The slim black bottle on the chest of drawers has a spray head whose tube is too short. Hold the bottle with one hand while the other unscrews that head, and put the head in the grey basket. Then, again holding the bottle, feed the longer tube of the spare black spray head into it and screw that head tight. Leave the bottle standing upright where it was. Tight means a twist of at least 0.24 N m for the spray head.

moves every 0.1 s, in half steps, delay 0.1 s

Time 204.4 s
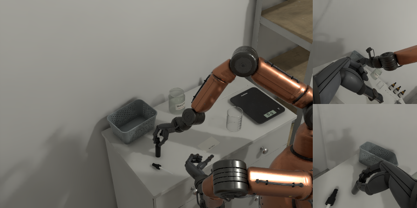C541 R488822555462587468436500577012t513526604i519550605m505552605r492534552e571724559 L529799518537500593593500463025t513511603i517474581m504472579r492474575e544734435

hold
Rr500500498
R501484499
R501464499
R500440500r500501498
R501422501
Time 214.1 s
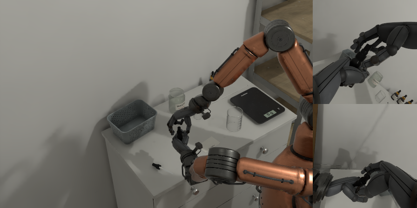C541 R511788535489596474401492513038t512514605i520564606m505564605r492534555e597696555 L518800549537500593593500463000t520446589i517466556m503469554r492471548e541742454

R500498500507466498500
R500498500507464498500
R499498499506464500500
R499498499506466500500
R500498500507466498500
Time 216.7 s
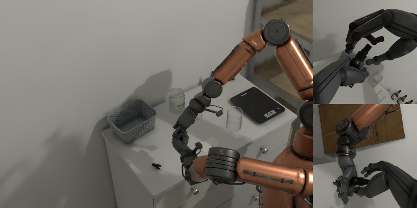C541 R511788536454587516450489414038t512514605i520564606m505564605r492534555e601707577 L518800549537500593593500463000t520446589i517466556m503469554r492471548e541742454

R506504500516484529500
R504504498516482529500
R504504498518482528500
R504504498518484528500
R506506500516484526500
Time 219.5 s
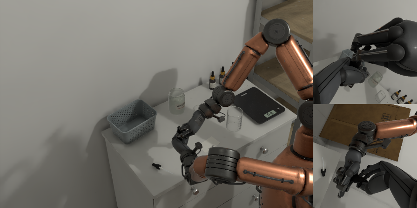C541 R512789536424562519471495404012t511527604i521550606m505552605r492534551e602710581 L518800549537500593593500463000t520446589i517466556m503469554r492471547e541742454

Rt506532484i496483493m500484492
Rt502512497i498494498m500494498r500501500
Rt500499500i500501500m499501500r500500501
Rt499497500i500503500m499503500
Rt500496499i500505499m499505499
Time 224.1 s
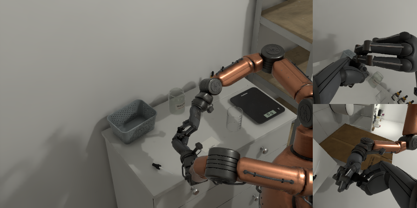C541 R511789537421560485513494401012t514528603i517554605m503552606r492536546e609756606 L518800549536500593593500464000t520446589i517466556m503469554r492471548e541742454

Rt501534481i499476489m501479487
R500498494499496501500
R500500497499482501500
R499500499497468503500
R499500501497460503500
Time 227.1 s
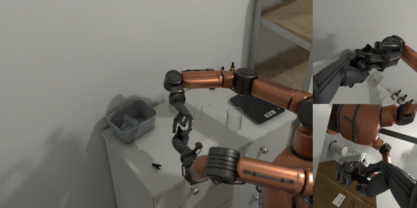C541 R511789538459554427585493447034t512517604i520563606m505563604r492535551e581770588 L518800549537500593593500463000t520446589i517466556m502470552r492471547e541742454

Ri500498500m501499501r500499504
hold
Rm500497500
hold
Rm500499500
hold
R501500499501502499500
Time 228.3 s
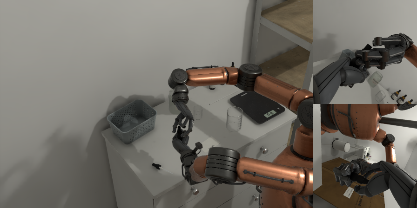C541 R511788537451566443570491429032t512517605i520561606m505561605r492534555e587768594 L518800549537500593593500463000t520446589i517466556m502470552r492471547e541742454

R501494496514532485500
R501494496514532483500
R501496496512530481500
R501496496512526478500
R500496497512524476500
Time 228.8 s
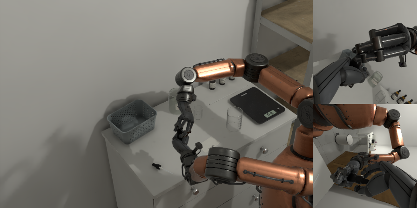C541 R511788537451580466545491411032t512517605i520561606m505561605r492534555e591758597 L518800549537500593593500463000t520446589i517466556m502470552r492471547e541742454

R497498497509522473500
R497500497508520471500
R497500497509520470500
R499500499508520469500
R497500500508520469500
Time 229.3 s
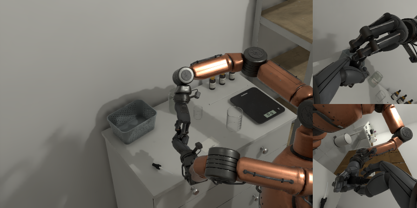C541 R511788536470594481524488404032t512517605i520561606m505561605r492534555e587749593 L518800549537500593593500463000t520446589i517466556m502470552r492471547e541742454

R497500500509520470500
R497500497509520470500
R497500497509520470500
R496500499509520470500
R497502500508524471500
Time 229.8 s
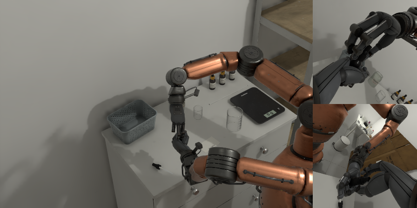C541 R510789536494599492504492400032t512517605i520561606m505561605r492534555e582744587 L518800549537500593593500463000t520446589i517466556m502470552r492471547e541742454

R499502499505550480500
R500500500504580490500e550452528
R504498501504592496500
R504498501504594496500
R501500499504594496500
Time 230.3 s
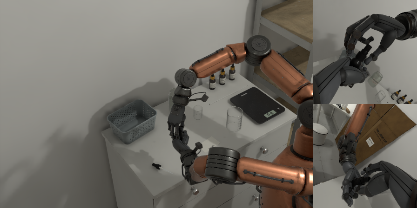C541 R511789537505600495444498417032t512517605i520561606m505561605r492534555e589733588 L518800550537500593593500463000t520446589i517466556m502470552r492471547e541742454

R499500499504592496500
R500496500503584497500
R501494501503576497500
R500496503503572497500e498432400
R499498504503572497500
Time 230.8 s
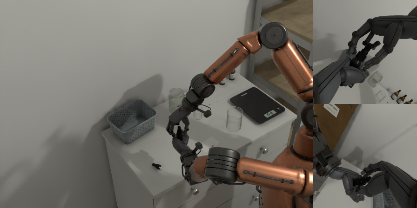C541 R511789536505600494401504488032t512517605i520561606m505561605r492534555e595701564 L518800549537500593593500463000t520446589i517466556m502470552r492471547e541742454

R500498503503572497500
R499496501504578496500
R499498501505588494500
R499498501506572497500
R500498500503534500500e490504482
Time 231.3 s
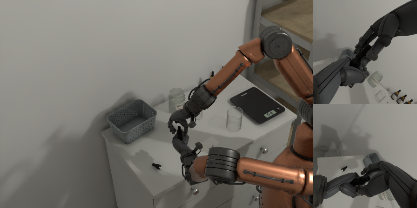C541 R511789536505600494415507552032t512517605i520561606m505561605r492534555e592696546 L518800549537500593593500463000t520446589i517466556m502470552r492471547e541742454

hold
hold
R501500499500500500500
hold
hold
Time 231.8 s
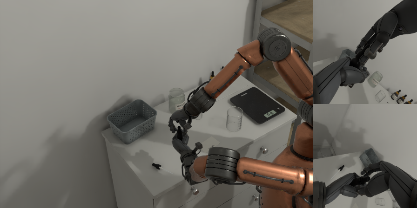C541 R511789536504600494420507559032t512517605i520561606m505561605r492534555e591697544 L518800549537500593593500463000t520446589i517466556m502470552r492471547e541742454

Rt500506500i500494500m500495500
hold
Rt500506500i500494500m500495500
Rt500505500i500494500m500495500
Rt500505500i500494500m500495500
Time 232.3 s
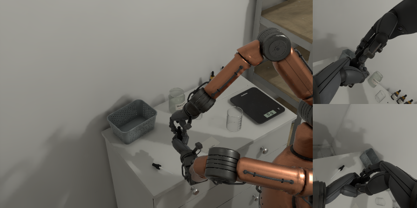C541 R511789536504600494420507559019t513523605i520554606m505555605r492534555e591697544 L518800549537500593593500463000t520446589i517466556m502470552r492471547e541742454

Rt500500499i500494500m500495500
Ri500497500m500495500
Ri500499499
Rt501510498i499496498m500498498
Rt501517496i499493497m500496497r500500498
Ri499493498
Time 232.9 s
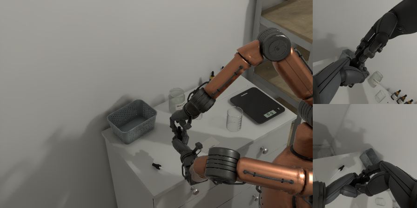C541 R511789536504600494420507559015t513524604i520550605m506551605r492534555e590697544 L518800549537500593593500463000t520446589i517466556m502470552r492471547e541742454

Rt501514496r500500497
R500500500499478501500m499495498
R500500500497436503500i499492498m499494498r500500498
R501500499494412503500t501515496i498491497r500500498
R503500500494416503500t500516495i498490497m500495498r500500498
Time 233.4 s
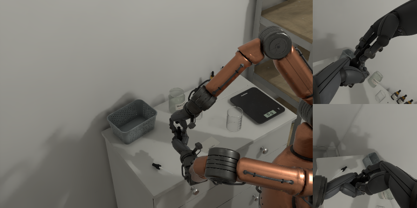C541 R511789536505600494405506531013t514525604i521551606m505550605r492534552e594697552 L518800549537500593593500463000t520446589i517466556m502470552r492471548e541742454

R501500499496426504500t499517495i498489496m500495498r500500498
R498502496496428504500t497516495i498488496r500500498
R498502496496426504500t494516494r500501498
R500502497496424504500
R501500496496418504500t489516494m501499499r500501499e489606597
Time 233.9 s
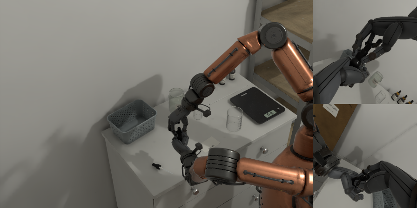C541 R510789537505600494407502463009t521527604i520551606m504547604r492534548e595711577 L518800549536500593593500464000t520446589i517466556m502470553r492471548e541743454

R501498496496406504500
R501498499495398506500t486515495r500501499
R500498497495392506500
R500498497495388506500t484513495i498488495m501498499
R501496496495388506500t482513495i498486495m501499500
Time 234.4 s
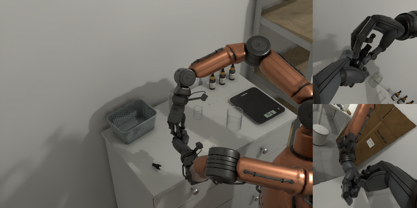C541 R510789537505600494462496407004t526532603i520550606m504545603r492536547e586736588 L518799550536500593593500464000t520446589i517466556m502470553r492471548e541742454

R501496496495388506500t488514495i498487496m500499499
R500494497497390506500
R501494499499406504500m500498499
R503494497500448503500
R503494500
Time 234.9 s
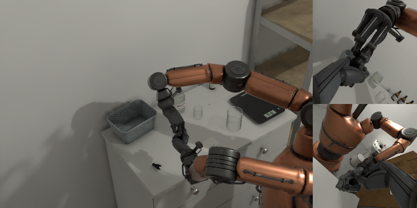C541 R510789536504600493560492420000t531538600i520551606m504540601r492536547e565749565 L518799549536500593593500464000t521446589i517466556m502470553r492471548e541742454

hold
hold
Rt486506499m500503501
Rt484497502i499497498m500510503r500499503
R501496501501498499500t484484504i500508499m501518504r500498506
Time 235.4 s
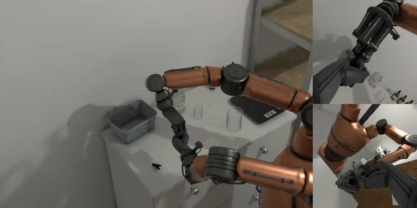C541 R510789536504600493562492422000t531538600i520551606m504540601r492536547e564749564 L518799550536500593593500464000t521446589i517466556m502470553r492471548e541742454

Rt483477504i500513499m501523504r500498507
Rt481475503i500512499m501524504r500499505
Rt485482500m501517501r500500503
Rt495494500i500502500m501505500
Rt500501500
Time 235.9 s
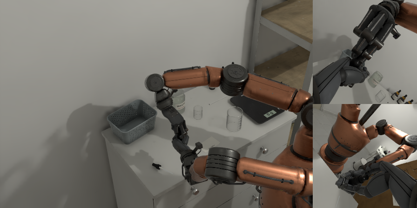C541 R510788536504600494562492422041t511512604i520565605m505566605r492534555e564749564 L518800549537500593593500463000t521446589i517466556m502470552r492471548e541742454

Rm500498500
hold
hold
R503500500497512509500
R504500501493524519500e539494575
R507500504491528521500
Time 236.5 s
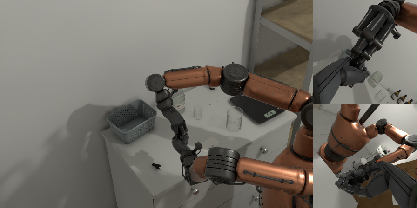C541 R510788536500600493558494419038t512514604i520564605m505565605r492534555e568748571 L518800549537500593593500463000t521446589i517466556m502470552r492471548e541742454

R506500503491528521500
R504500498492528520500
R504500498492528520500
R506500500491528521500
R506500500491528521500
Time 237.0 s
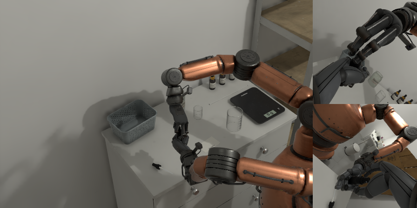C541 R511788536480597489537497407037t512514604i520564605m505565605r492534555e580746585 L518800549537500593593500463000t521446589i517466556m502470552r492471548e541742454

R506500500492526520500
R504500498494526521500
R504500498495526523500
R504502498496526524500
R504502498499526524500
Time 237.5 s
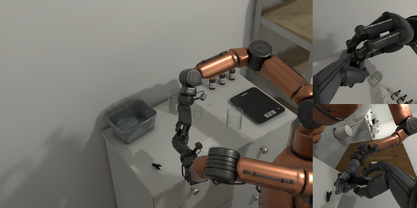C541 R511788537455589492510496401037t512514604i520564605m505565605r492534555e596742597 L518800549537500593593500463000t521446589i517466556m502470552r492471548e541742454

R504502498501524525500
R503502497502524527500
R503504497504524525500
R503502497502522524500
R503504494502518521500
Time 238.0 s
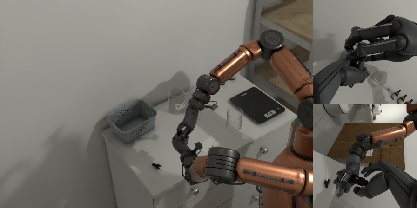C541 R511789536435576506487498401037t512514604i520564605m505565605r492534555e604727595 L518800549537500593593500463000t521446589i517466556m502470552r492471548e541742454

R504506493501516520500
R503498497501518520500
R502492504502520521500
R499496510503514514500
hold
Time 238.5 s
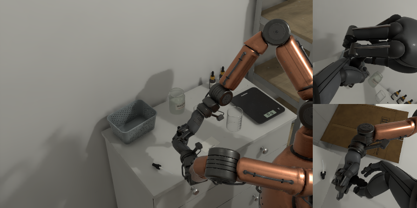C541 R512789536424562519472495404037t512514604i520564605m505565605r492534555e601705575 L518800549537500593593500463000t521446589i517466556m502470552r492471548e541742454

R500500503
R501500499500500500500
hold
Rt500503500i500497500m500497500
Rt500504500i500495500m500495500
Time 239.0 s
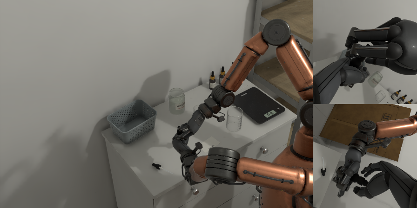C541 R511789536424562520471495404037t512514604i520564605m505565605r492534555e601705575 L518800549537500593593500463000t521446589i517466556m502470552r492471548e541742454

Rt500504500i500495500
R500498500t500504500i500495500m500495500
Rt500504500i500495500m500496500
Ri500495500m500495500
Rt500504500i500495500m500495500
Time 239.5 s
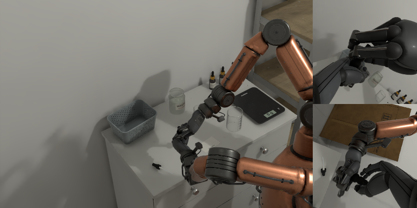C541 R511789536424562520471495404024t513520604i520556605m505557605r492534555e601705575 L518800549537500593593500463000t521446589i517466556m502470552r492471548e541742454

Rt500504500i500495500m500495500
Rt500504500i500495500m500495500
Rt500504500i500499500m500495500
Rt500505499i500497499m500498499
Rt502521492i498489495m499491495r500500498
R500500500t504535483i497481492m499484491
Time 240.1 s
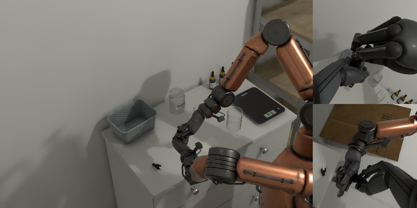C541 R511789536424562520471495404016t513524605i520552606m505552605r492534555e601705575 L518800549537500593593500463000t521446589i517466556m502470552r492471548e541742454

Rt506539477i496479490m499481489r500500497
Rt506537478i496479490
Rt506538477i494478489m498481489r500500498
Rt506538478r500500498
Ri496477489m499480489r500500498
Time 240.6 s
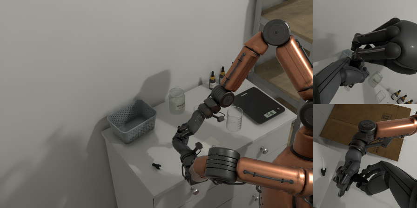C541 R511789536424562520471495404012t513527604i520551605m505551605r492534552e601705575 L518800549537500593593500463000t521446589i517466556m502470552r492471548e541742454

hold
Rr500500498
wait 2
Rr500501498
hold
R501496499
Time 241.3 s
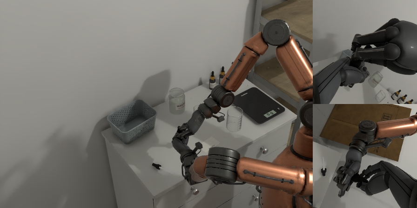C541 R511789536424562520471496404012t512527604i519551605m504551605r492535547e601705575 L518800549537500593593500463000t521446589i517466556m502470552r492471547e541742454

hold
Rr499501500
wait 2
R501498499499486501500
R503500497499472501500e519552570
R504500501499470501500e524568580
R500496506497476503500e517552555
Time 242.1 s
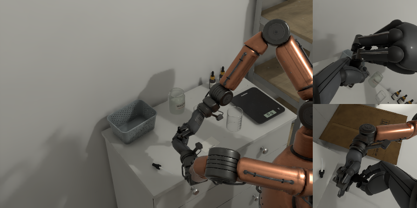C541 R511789536422562512481495402012t512526604i518551605m504550605r491536547e602710582 L518800549536500593593500464000t521446589i517466556m502470552r492471548e541742454

R500498503497480503500
R501500499499480501500
R503500497500486500500
Rt503537478
hold
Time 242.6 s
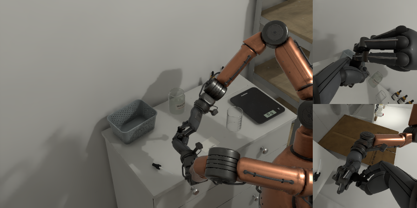C541 R511789537421561497499495400012t515527604i518552606m504550605r491536547e603714586 L518800549536500593593500464000t521446589i517466556m502470552r492471548e541742454

hold
R501498499497482503500t502536479i498475488
R501498501497470503500
R501500501499476501500
Rt500535479m500480487
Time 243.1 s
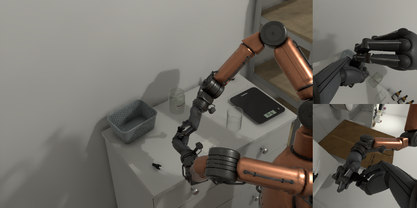C541 R511789537421560487512494401011t516528603i518553606m504551606r491536547e601714584 L518800549536500593593500464000t521446589i517466556m502470552r492471548e541742454

R504500498
hold
R503500497499496499500t499535480i497473487
R501500499497482500500
R501500501497470503500t498535481i497474487
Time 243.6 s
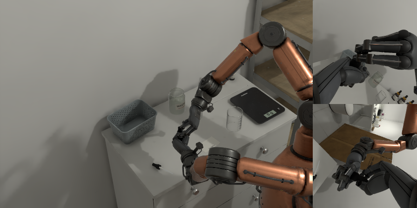C541 R511789537422560483516493401012t516528603i519553606m504551606r491536547e599714583 L518800549536500593593500464000t521446589i517466556m502470553r492471548e541742454

R501500501499478501500
hold
R501500499t497534481i496475488m499478486
hold
R501500499499494501500
